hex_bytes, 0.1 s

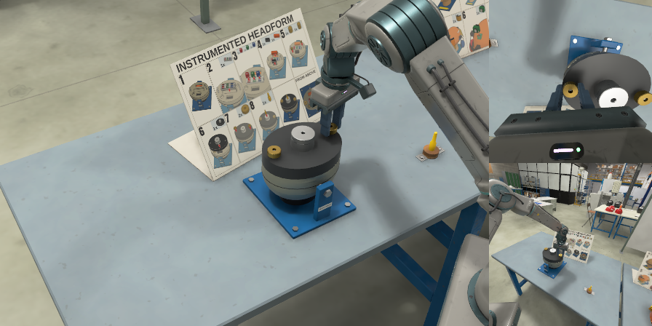R 199 898 1134, 0 100 0, -72 0 -70, 29. Base. Camera 1079, 0 66 75, 100 -1 0

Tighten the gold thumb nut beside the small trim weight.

8028048017FF7FE9BDFF2800800800
